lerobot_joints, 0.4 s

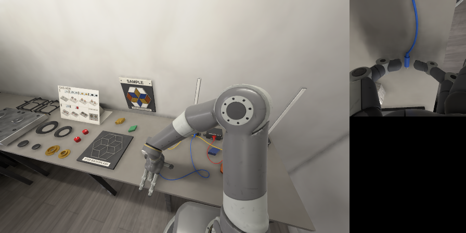R joints -9 29 50 129 -48 39 -92, 308 344 21, 2 7 -100, -98 20 0, 24, tips 0 -25 158, 30 125 157, 0 23 160, -30 122 159. Torso joints 756. Base. Camera 23 173 752, 73 14 -67, 19 -98 0
{"j1.pos": -9.0, "j2.pos": 28.5, "j3.pos": 49.7, "j4.pos": 128.9, "j5.pos": -47.7, "j6.pos": 39.0, "j7.pos": -92.3, "grip.pos": 16, "thumb_x.pos": 0.0, "thumb_y.pos": -24.8, "thumb_z.pos": 157.9, "index_x.pos": 30.3, "index_y.pos": 124.9, "index_z.pos": 156.8, "middle_x.pos": 0.0, "middle_y.pos": 22.7, "middle_z.pos": 160.1, "ring_x.pos": -30.3, "ring_y.pos": 122.3, "ring_z.pos": 159.2, "t1.pos": 755.7, "forward.pos": 0.0, "left.pos": 0.0, "turn_left.pos": 0.0}

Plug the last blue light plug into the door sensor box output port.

{"j1.pos": -11.8, "j2.pos": 30.8, "j3.pos": 46.6, "j4.pos": 129.1, "j5.pos": -50.6, "j6.pos": 36.6, "j7.pos": -89.3, "grip.pos": 16, "thumb_x.pos": 0.0, "thumb_y.pos": -25.4, "thumb_z.pos": 158.0, "index_x.pos": 30.3, "index_y.pos": 124.7, "index_z.pos": 156.7, "middle_x.pos": 0.0, "middle_y.pos": 23.1, "middle_z.pos": 160.3, "ring_x.pos": -30.3, "ring_y.pos": 125.6, "ring_z.pos": 155.9, "t1.pos": 755.7, "forward.pos": 0.0, "left.pos": 0.0, "turn_left.pos": 0.0}
